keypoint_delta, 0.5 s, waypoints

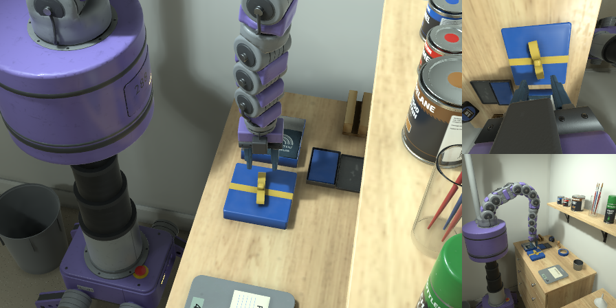R 70 1113 941, 6 100 -1, -99 6 11, 47. Camera 1212, 0 76 66, 100 0 0

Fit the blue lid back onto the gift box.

R505514464487505503486498500
